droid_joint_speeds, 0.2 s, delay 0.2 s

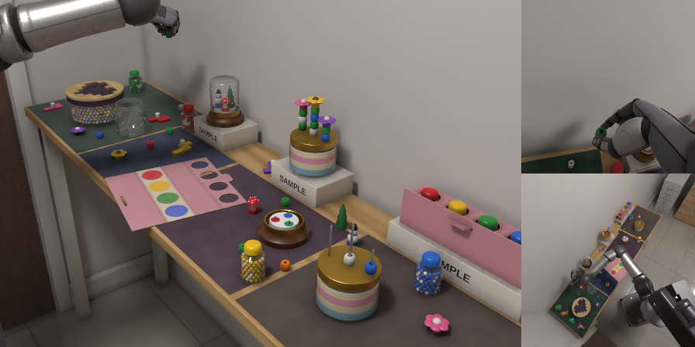R joints 142 75 37 107 49 74 -43, 540 -417 252, 61 2 -79, 4 -100 0, 5, tips 13 26 104, 13 50 105, 5 37 53, -9 36 47. Torso joints 799. Base. Camera -919 -663 609, 88 0 -47, 0 -100 1

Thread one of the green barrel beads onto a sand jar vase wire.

[0.00, 0.01, 0.00, 0.00, 0.00, 0.00, 0.00, 1.00, 0.000, 0.000, 0.000, 0.000, 0.000, 0.000, 0.000, 0.000, 0.000, 0.000, 0.000, 0.000, 0.000, 0.000, 0.000, -0.01]
